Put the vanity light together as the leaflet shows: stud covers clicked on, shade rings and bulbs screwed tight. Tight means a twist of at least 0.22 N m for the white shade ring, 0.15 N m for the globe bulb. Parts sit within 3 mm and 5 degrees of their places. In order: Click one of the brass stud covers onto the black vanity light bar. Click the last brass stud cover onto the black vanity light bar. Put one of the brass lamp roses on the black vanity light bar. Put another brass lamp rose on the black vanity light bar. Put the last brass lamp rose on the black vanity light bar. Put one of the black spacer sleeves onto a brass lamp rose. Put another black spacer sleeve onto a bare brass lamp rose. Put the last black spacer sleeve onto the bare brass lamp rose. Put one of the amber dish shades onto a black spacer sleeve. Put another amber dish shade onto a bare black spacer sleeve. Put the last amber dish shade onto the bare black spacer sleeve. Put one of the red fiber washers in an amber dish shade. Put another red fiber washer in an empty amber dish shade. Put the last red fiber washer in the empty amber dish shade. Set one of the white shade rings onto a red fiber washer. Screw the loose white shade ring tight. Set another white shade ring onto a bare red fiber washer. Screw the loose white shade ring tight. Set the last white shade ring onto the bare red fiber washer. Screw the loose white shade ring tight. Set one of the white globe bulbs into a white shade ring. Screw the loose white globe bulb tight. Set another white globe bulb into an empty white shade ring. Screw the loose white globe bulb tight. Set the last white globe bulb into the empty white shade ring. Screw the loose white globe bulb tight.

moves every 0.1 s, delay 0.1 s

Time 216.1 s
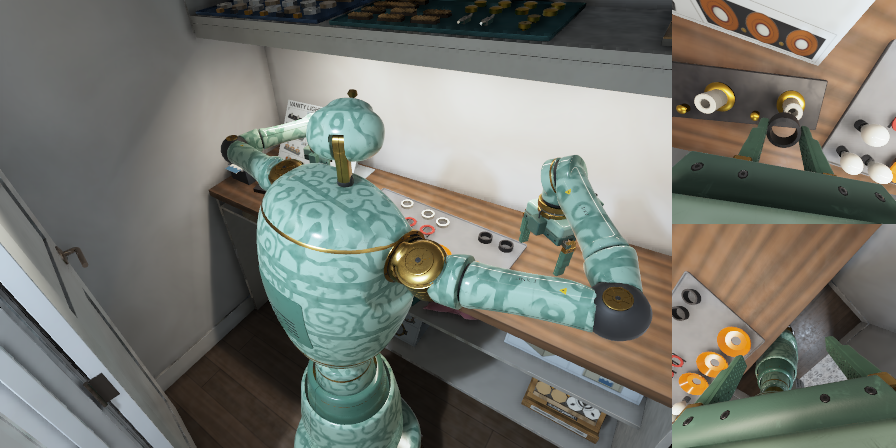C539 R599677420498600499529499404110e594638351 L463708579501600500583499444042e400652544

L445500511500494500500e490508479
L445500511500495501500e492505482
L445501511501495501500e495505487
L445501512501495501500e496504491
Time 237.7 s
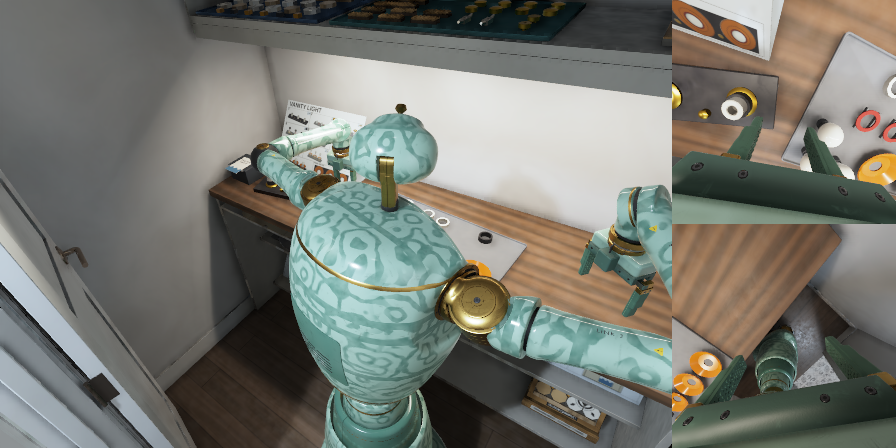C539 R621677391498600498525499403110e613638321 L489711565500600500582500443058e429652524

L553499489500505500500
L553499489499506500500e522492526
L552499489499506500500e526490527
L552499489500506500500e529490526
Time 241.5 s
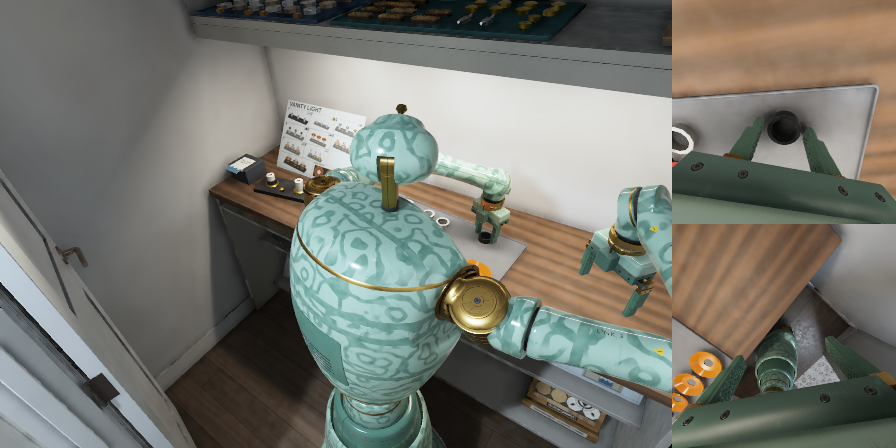C539 R621677391498600498525499403110e613639322 L599733500499600500548500413055e531658515

L500502500
hold
L499500499500500499484
hold
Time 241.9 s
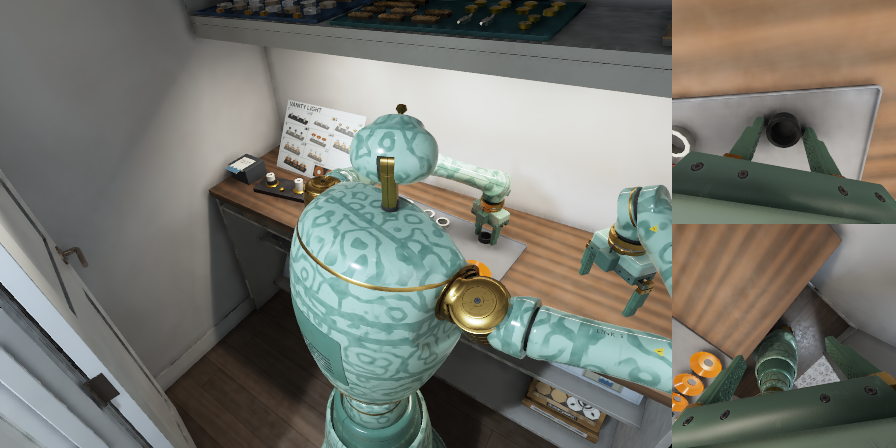C539 R621677391498600499525499403110e613639321 L600734500500600500548500413054e531659515

hold
hold
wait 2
L500494500e502493500
L499487500500499500500
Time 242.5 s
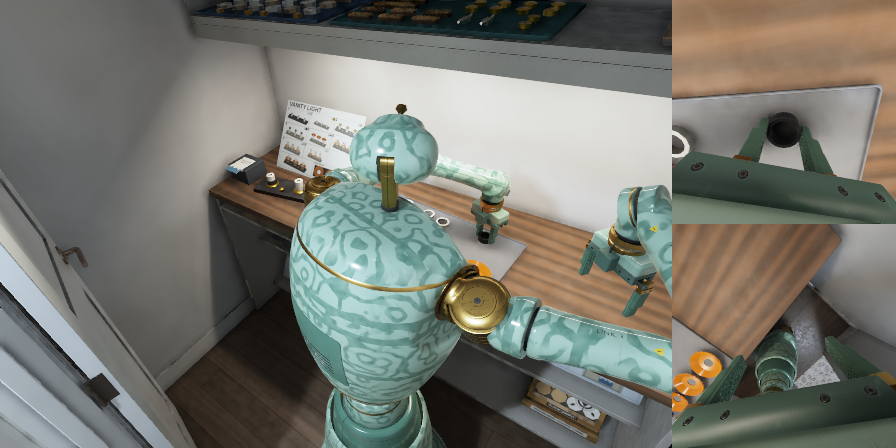C539 R621677391498600498525499403110e613639322 L599734500500600500549500413042e531659516

L496476501
L492468501500498501500
L484465505500497501500
L475468507499497500500
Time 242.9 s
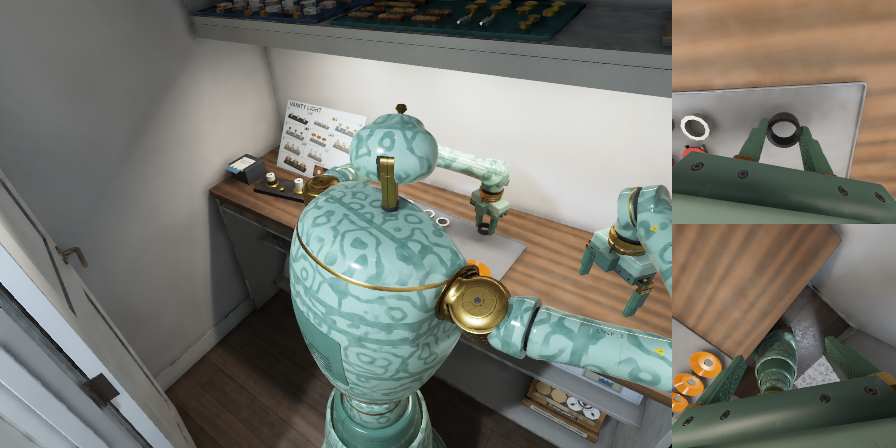C539 R621677391498600498525499403110e613638321 L598723501500600500550500414042e529652518

L467473510499496500500
L461478512500496501500
L457484513500496501500
L454488514499496501500
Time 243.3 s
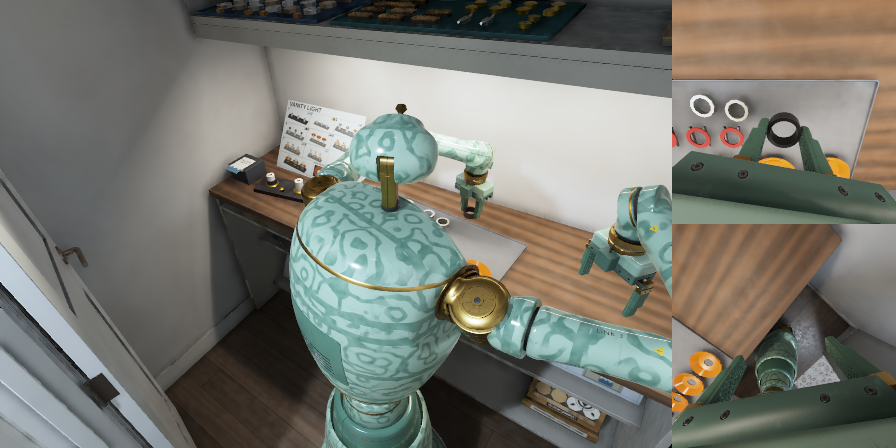C539 R621677391498600499525499403110e613638321 L586712510501600501555500416042e518644526

L452491515499495500500
L450494515499495500500
L449497516500495501500
L449498516500495501500
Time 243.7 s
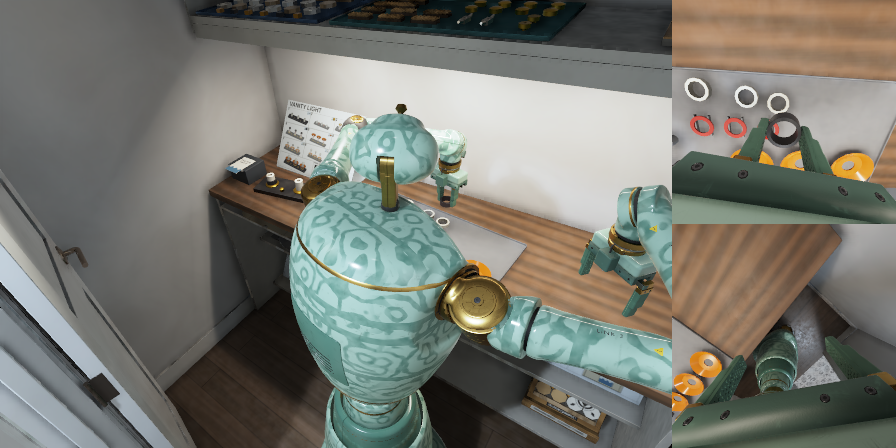C539 R621677391498600499525499403110e613638321 L571709522501600500560499420042e500642535

L448499515499495500500
L447500515499495500500
L446500514500495501500
L447500513500495501500
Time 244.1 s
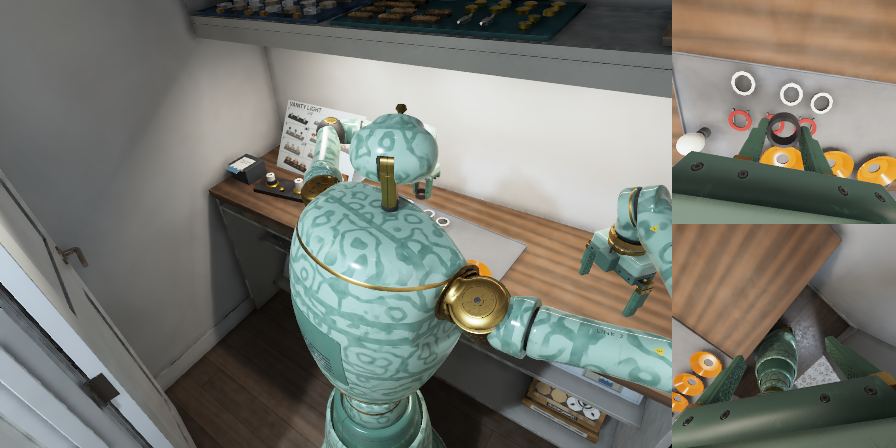C539 R621677391498600499525499403110e613638321 L550708537501600500566499425042e480643539

L447500512500494500500
L447500512500494500500
L447500511500495500500
L447500510500495501500
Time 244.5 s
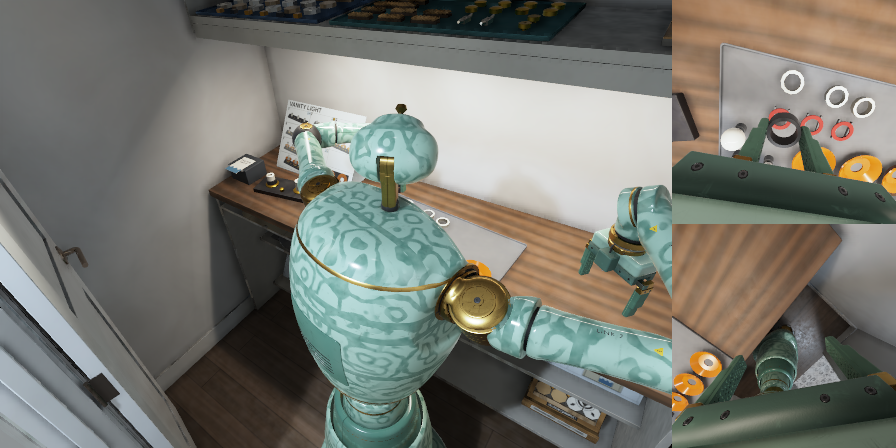C539 R621677391498600499525499403110e613638321 L530708550501600500572499431042e461645537

L447500508500494501500
L447500508500494500500
L447500508500495500500
L447501507500495500500
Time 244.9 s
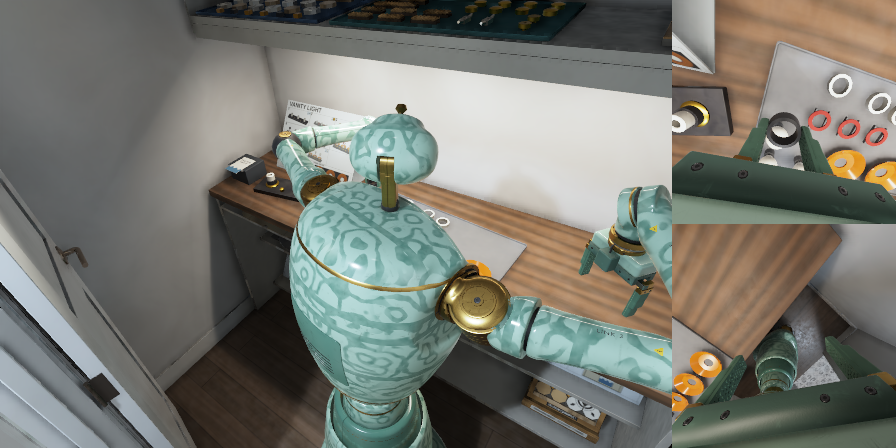C539 R621677391498600499525499403110e613638321 L510708561501600500578500437042e445648533

L447501506500495500500
L446500506500495500500
L447499505500495501500
L447500505500495501500
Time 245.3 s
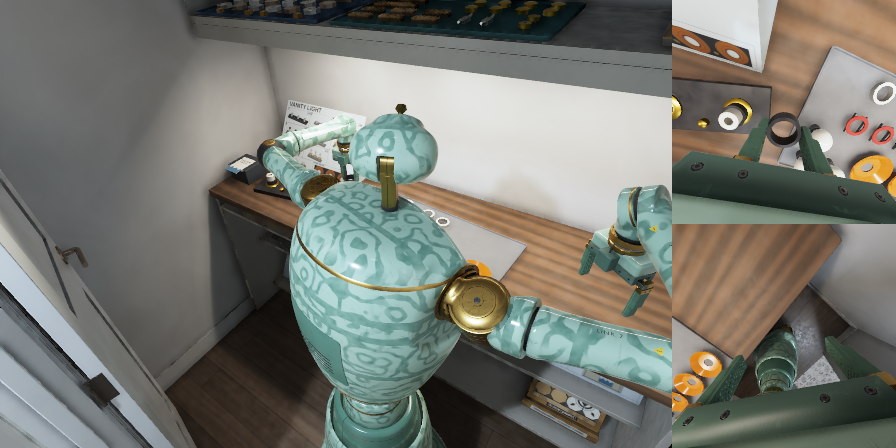C539 R621677391498600499525499403110e613638321 L489709572501600500582499443042e433651527

L446500504500495500500
Re501500500 L446500504500495500500e491507486
L446500504501495501500
L446500504501495501500
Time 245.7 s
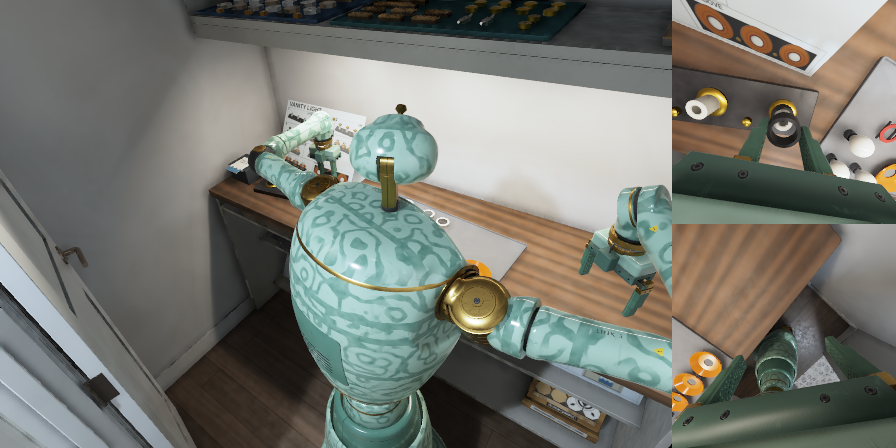C539 R621677391498600499525499403110e613638321 L467708581501600499586499449042e426653522

L446500503500495501500
L448501503500496500500
L453503503501497501500
L460506503501497501500
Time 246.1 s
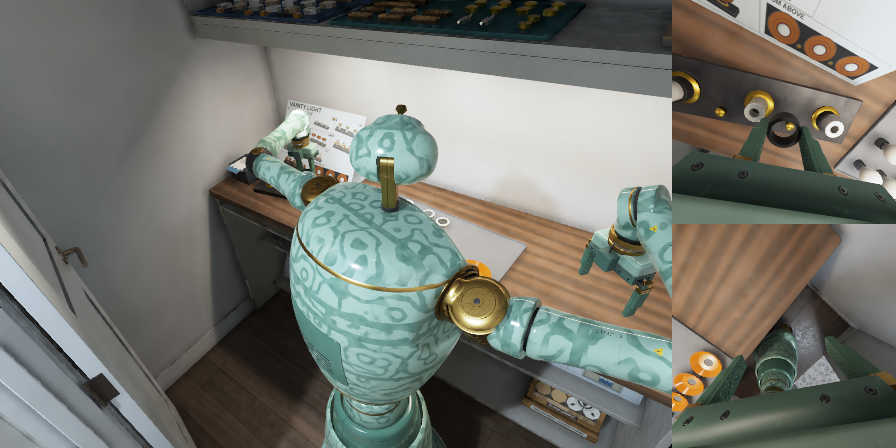C539 R621677391498600499525499403110e613638321 L446709589501600499589499455042e425653520

L475509502
L488510502501499501500
L496507501
L500504500500499500500
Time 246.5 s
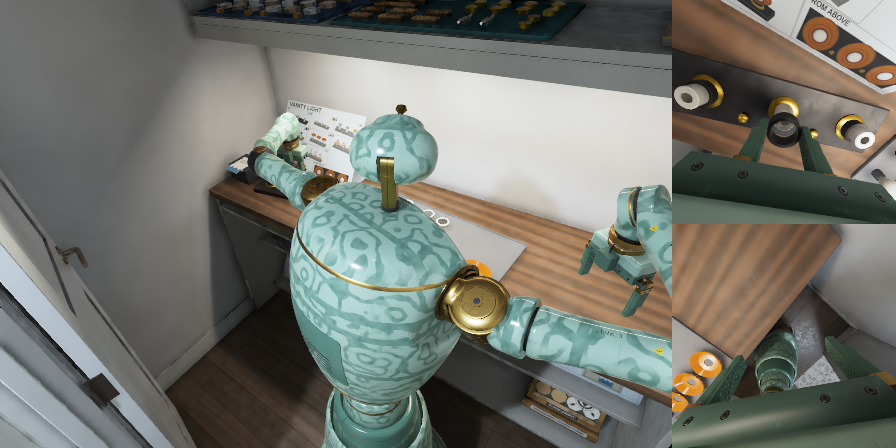C539 R621677391498600499525499403110e613639321 L437713593500600500590500457042e426653521

hold
L501500500500500500500
L500499500
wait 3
L500503500
